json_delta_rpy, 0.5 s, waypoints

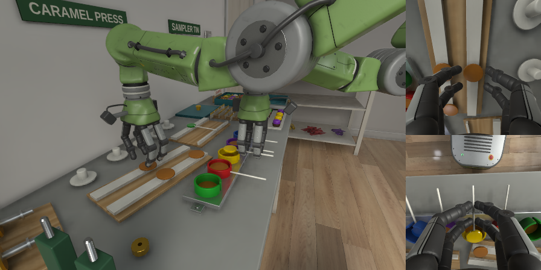R 377 -11 48, 0 0 -100, -11 99 0, 0, tips 18 -8 146, 18 8 146, -18 9 146, -18 -8 147. L 603 137 48, 0 0 -100, 99 -11 0, 42, tips 18 29 146, 18 -29 147, -18 -29 147, -18 29 147. Base. Camera 226 462 298, 49 -78 -39, -85 -52 -3

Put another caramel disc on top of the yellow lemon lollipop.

{"right": {"position": {"x": 3.1, "y": -0.5, "z": -5.4}, "thumb": {"thumb_x": 0.0, "thumb_y": 3.2, "thumb_z": -1.4}, "index": {"index_x": 0.0, "index_y": -5.2, "index_z": -2.5}, "middle": {"middle_x": 0.0, "middle_y": -4.9, "middle_z": -1.8}, "ring": {"ring_x": 0.0, "ring_y": 4.9, "ring_z": -1.8}}, "left": {"position": {"x": 0.0, "y": -0.3, "z": -8.0}, "grip": 0.33, "thumb": {"thumb_x": 0.0, "thumb_y": -0.5, "thumb_z": 0.8}, "index": {"index_x": 0.0, "index_y": 0.1, "index_z": 0.1}, "middle": {"middle_x": 0.0, "middle_y": 0.1, "middle_z": 0.1}, "ring": {"ring_x": 0.0, "ring_y": -0.1, "ring_z": 0.1}}}
